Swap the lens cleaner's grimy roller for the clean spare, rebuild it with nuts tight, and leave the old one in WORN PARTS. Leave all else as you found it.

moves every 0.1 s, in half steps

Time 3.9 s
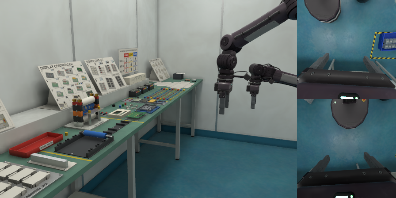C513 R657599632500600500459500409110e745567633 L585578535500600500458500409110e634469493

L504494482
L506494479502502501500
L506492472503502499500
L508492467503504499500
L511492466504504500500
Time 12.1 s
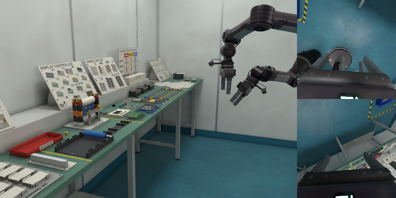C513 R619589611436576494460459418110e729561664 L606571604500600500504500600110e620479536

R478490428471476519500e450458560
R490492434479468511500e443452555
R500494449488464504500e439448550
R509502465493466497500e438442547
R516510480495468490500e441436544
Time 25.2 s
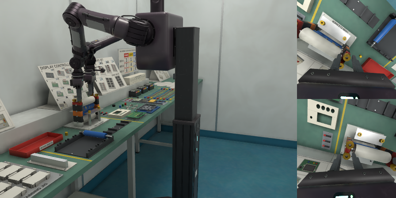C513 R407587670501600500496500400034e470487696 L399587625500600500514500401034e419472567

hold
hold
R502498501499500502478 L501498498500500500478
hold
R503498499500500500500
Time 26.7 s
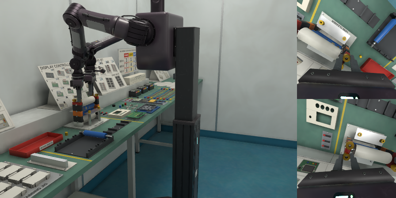C513 R407588670500600500497500400022e470487696 L399588625500600500514500401023e419473567

R503498499500410500500 L502498501502404501500
R503498499500394500500 L502498501502388501500
R504498500500392500500 L502498501500386500500
R504498501500392500500 L502498501500386500500
R504498501500394500500e496500494 L502498501500388500500
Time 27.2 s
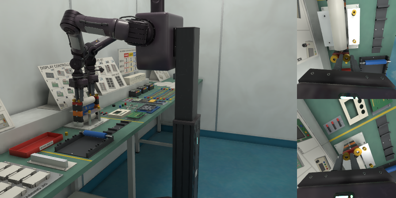C513 R407588670500600500579500439022e469481693 L399588625500600500591500458022e416481562

R502498501500394500500e498508499 L502498501500388500500
R502498501500392500500e497506497 L502498501500386500500
R501498503499392502500e496502494 L502498501500386500500
R501498503499392502500e496502494 L502498501500388500500
R501498503500392500500e496502494 L502498501500388500500
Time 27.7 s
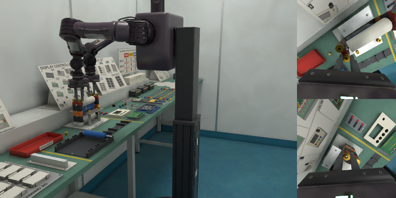C513 R407588669500600500597500526022e469481693 L399588625500600500586500551022e414490559

R499498502500392500500e496504494 L502498501500388500500e497510501
R499498502499394502500e497506497 L502498501500388500500e498502506
R499498502499394502500e496502494 L502498501500386500500e500500504
R499498502499392502500e496502494 L502498501500386500500e500500506
R498498499499392502500e497506497 L502498501500386500500e500502506
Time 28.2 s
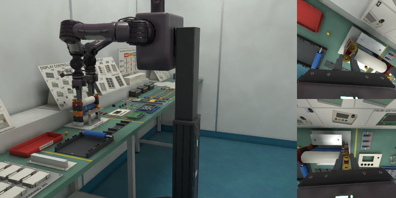C513 R408588670501600500518500598022e469481693 L399588625500600500486500599022e414491558

R498498499499392502500e498506499 L502498501500386500500e502498505
R498498499499392502500e497504497 L502498501500388500500
R498498499499392502500e497504497 L502498501500388500500e502504507
R499498497497392501500e497504497 L502498501500388500500e502502507
R499498497497392501500e496502494 L502498501500388500500e502500507
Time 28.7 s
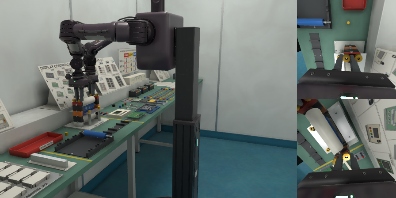C513 R408588670501600501425500566022e469481693 L399588625500600500406500535022e414491558

R499498497497392501500e496502494 L502498501500386500500e502502507
R499498497500392500500e497506497 L502498501500386500500e502502507
R501498498500392500500 L502498501500388500500e500500506
R501498496498394499500 L502498501500388500500e502502507
R501498496498400499510 L502498501500394500510
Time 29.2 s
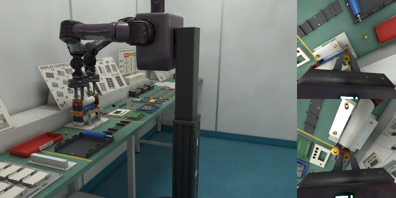C513 R407588670500600500404500471022e468478692 L399588625500600500425500434022e414491558

R501498496500436500508 L502498501500434500508
R501498496500478500500
hold
L502498501500500500500
hold
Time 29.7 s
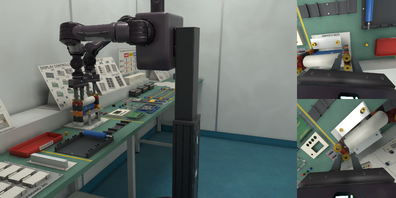C513 R407588670500600500416500445030e468476690 L399588625500600500447500415030e414493557

R504496501500502500500 L503496499500502500500
R504488500500512500500 L503488497500512500500e500480506
R503480499500526500500 L503480497500528500500e502464507
R503484499500560500500 L503484499500560500500e503464514
R503494499500592500500 L503494499500590500500e504472517
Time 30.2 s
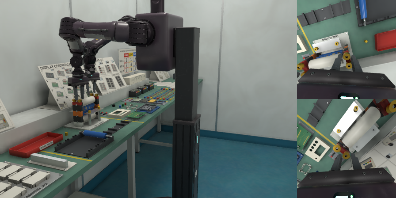C513 R407585670500600500405500467030e469476692 L399585625500600500428500431030e414487558

R502500501500604500500 L502498501502604501500
R503502499500606500500 L503500499500606500500
R503498499500606500500 L503498499500606500500
R504498500500606500500 L503498499500608500500
R504498500502608501500 L503498499500608500500
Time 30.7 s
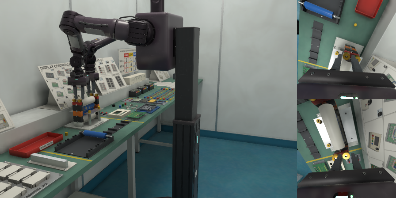C513 R407585670500600500422500562030e470484696 L399585625500600500403500524030e416480561

R503498499502608501500 L503498499500606500500
R503498499500606500500 L501498496500606500500
R503498499500606500500e497512497 L501498496502606501500e504490508
R503500499500606500500e496504494 L503498499502606501500e502498507
R503498497500606500500e496502494 L503500499500608500500e500502504
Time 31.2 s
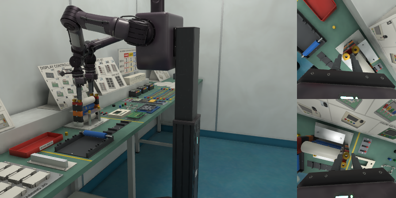C513 R407585670500600500502500600030e471489697 L399585625500600500459500591030e417476563

R503498499500608500500e496506494 L503500499500608500500e500506506
R503498499500608500500e496504494 L503498499500606500500e500504504
R503500499500606500500e494500493 L503498499502606501500e500504504
R503498497500606500500e494502493 L503498499502606501500e500504504
R503498497500606500500e494500493 L501498498500606500500e501504509
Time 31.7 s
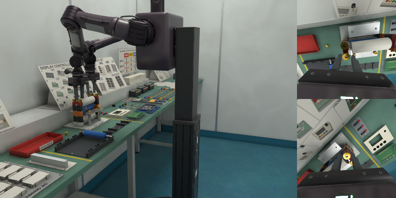C513 R407585670500600500591500542030e471489697 L399585625500600500565500576030e417476563

R503498499500608500500e494502493 L501498496500608500500e500504504
R503498499500608500500e494502493 L503500497502608501500e500504504
R503498499500606500500 L503500499502606501500e500502504
R503498499500606500500e494506493 L501498498499606502500e501504509
R504500500501608498500e493498491 L501498498499608502500e500506506
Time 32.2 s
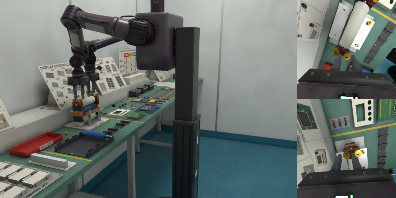C513 R407585670500600500583500445030e471489698 L399585625500600500599500485030e417475563

R503498499500608500500e495502492 L503498499500608500500e500504504
R503498499500606500500e496502494 L503498499500606500500e500504504
R503498499500606500500e496504494 L503498499500606500500
R503500499500602500500e495502492 L503500499500602500500
R504510500500574500500 L503510499500574500500
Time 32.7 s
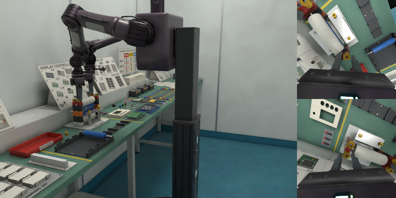C513 R407585670500600500498500400030e471489697 L399585625500600500540500409030e418473564

R503518499500540500482 L503518499500540500482
R503516499500518500500 L503514499500516500500
L501504498
hold
L503498497500500500500
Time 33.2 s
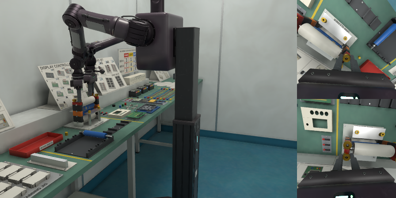C513 R407588670500600500479500402023e471491697 L399588625500600500523500403023e418473566

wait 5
R504496500
hold
hold
R504494500500452500500e493486491 L502498501500454500500
R504494500500406500500 L502498501500406500500
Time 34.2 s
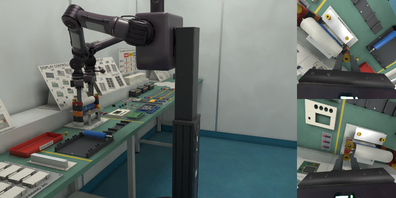C513 R407588670500600500503500400022e471490697 L399588625500600500545500411022e418474565

R504494500500390500500 L502498501500390500500
R504494500500388500500e491468484 L502498501502388501500
R504494500500388500500 L502498501502386501500
R504494501500388500500 L502498501500386500500
R504494501500388500500 L502498501500388500500
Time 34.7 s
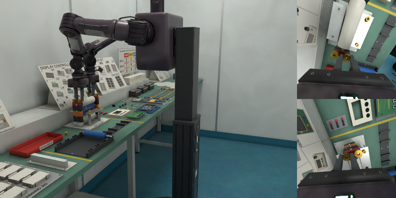C513 R407588669500600500583500444022e469483694 L399588625500600500599500484022e415483561

R504494501500388500500e493492489 L502498501500388500500
R503494503500388500500e496500494 L502498501500388500500
R503494503500390500500e497504497 L502498501500388500500
R501494503500390500500e496502494 L502498501500386500500
R501494503500390500500e495500492 L502498501500386500500e499510504
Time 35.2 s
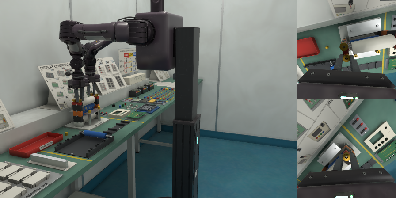C513 R408588669501600500584499554022e469481693 L399588625500600500553500585022e414491558

R501494503499388502500e496500494 L502498501500388500500e502498507
R501494503499388502500e497504497 L502498501500388500500e502502505
R499494502499388502500e497504497 L502498501500388500500e502500505
R499494502499388502500e496500494 L502498501500388500500e502500505
R500494500499390502500e496502494 L502498501500388500500e502500507
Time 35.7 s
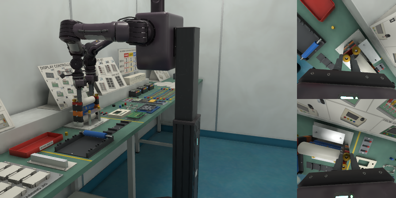C513 R408588670500600500494500600022e469481693 L399588625500600500453500588022e414491558

R500494500499390502500e497504497 L502498501500388500500
R500494500500388500500e496500494 L502498501500388500500e502504507
R500494500500388500500e496500494 L502498501500388500500e501500509
R501494498498390499500e496504494 L502498501500388500500e501502509
R501494498498388499500e497506497 L502498501500388500500e502500507
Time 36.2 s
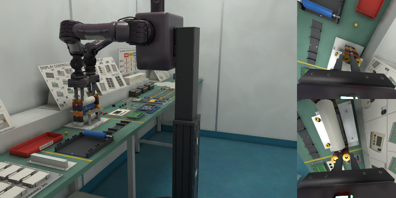C513 R408588670500600501415500553022e469481693 L399588625500600500401500512022e414491558

R501494498498388499500 L502498501500390500500e502504507
R501494498498390499500e493486485 L502498501501390498500e499500508
R501494496500388500500 L502498501501388498500
R501494496500396500510 L502498501500396500510e499520504
R503494497500436500508 L502498501500434500508
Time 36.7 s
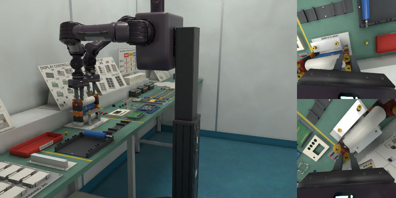C513 R407588670500600500414500449022e468476690 L399588625500600500443500418022e414493557

R503494497500478500500
R503496499500496500500 L502498501502496501500
R504498501500502500500 L505498498500502500500
R504490500500512500500 L503488497500512500500e500480506
R504480500500528500500 L503480499500526500500e502462511
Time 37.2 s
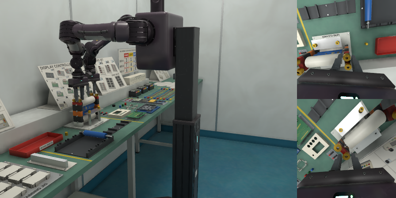C513 R407586670500600500413500451030e468475690 L399586625500600500442500419030e414491557

R504484500500560500500 L503484499500560500500e503464514
R504494500500590500500 L503494497500592500500
R503500499500604500500 L501498498500604500500
R502500501500608500500 L503498499500606500500
R502500501500608500500 L503498499500606500500
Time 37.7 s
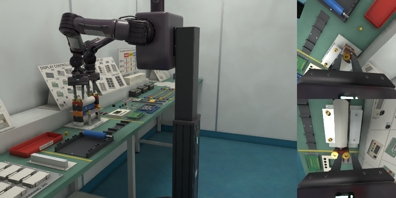C513 R407585670500600500407500536030e470480694 L399585625500600500400500493030e415483559

R503498499500606500500 L503498499500606500500
R503498499500606500500 L503498499502608501500
R503498497500606500500 L503498499502608501500
R503498497500606500500 L503498499499606502500
R503498499500608500500e499520502 L501498498499606502500
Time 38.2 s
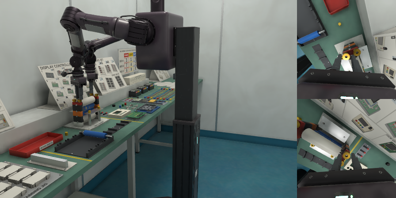C513 R407585670500600500482500598030e471488697 L399585625500600500442500581030e416477562

R502500501500608500500e496508494 L503498499500608500500e505494510
R503500499500606500500e495500492 L503498499500606500500e499508502
R503498497502606501500 L501498496500606500500e497512501
R503496497502608501500e496502494 L501498496500608500500
R503498499500608500500 L503500499500608500500e500502504
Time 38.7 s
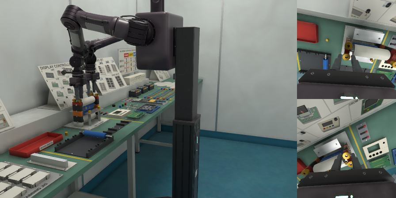C513 R407585670500600500574500567030e471489698 L399585625500600500539500592030e417475563

R503498499500606500500e493500491 L503498499502606501500e497512497
R504500500500606500500e495500492 L501500498500606500500
R501496498500606500500e495500492 L503498499500606500500e500502504
R503498499500608500500e495500492 L503498499500606500500e497510501
R503498499500608500500e494502493 L501498498500606500500e500502504
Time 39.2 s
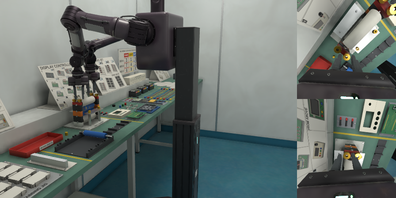C513 R407585670500600500596500472030e471488697 L399585625500600500599500516030e417476563

R503500499500606500500e496504494 L503498499500608500500e500502504
R503498499500606500500e496506494 L503498499500608500500e499506502
R503498499500608500500e495502496 L503500497500608500500
R503498499500608500500e496502494 L503498499500606500500e502500507
R503500499500606500500e495502496 L503498499500606500500
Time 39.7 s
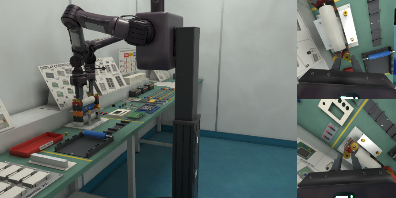C513 R407585670500600500536500407030e471489697 L399585625500600500572500431030e417475563

R505502498500600500500 L503502499500602500500
R503508499500574500500 L501508498502574501500
R503518499500542500482 L503518499500540500482
R503514499500518500500 L503514499500516500500
L501504498500504500500
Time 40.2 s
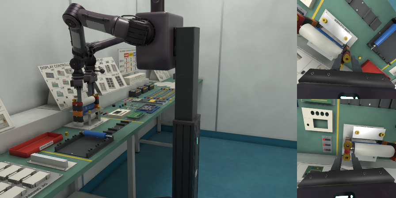C513 R407588670500600500479500402030e471493698 L399588625500600500522500403030e418473566

hold
R503498497
hold
hold
hold
R503498499500452500500e491486490 L504498501500454500500
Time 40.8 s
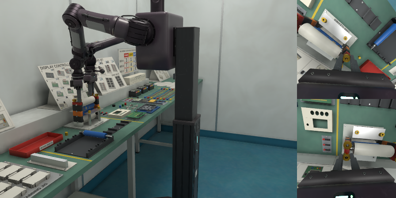C513 R407588670500600500483500401022e471493698 L399588625500600500527500404022e418473566

R503498499500406500500 L504498501500406500500
R503498499500390500500 L504498501500390500500
R503498499500390500500e489472483 L504498501500388500500
R502498501500388500500 L504498501500386500500
R502498501500388500500 L504498501502388501500
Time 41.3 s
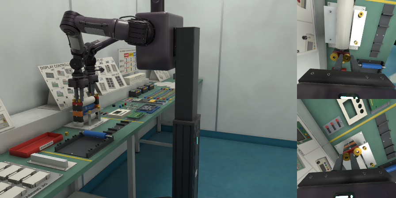C513 R407588670500600500577500436022e470485695 L399588624500600500597500474022e416481562

R502498501500390500500 L501498503502388501500
R502498501500390500500 L501498503500388500500
R502498501500390500500e493494489 L501498503500388500500
R502498501500390500500e496502494 L501498503502386501500
R502498501500390500500e497502497 L501498503502386501500e500520494
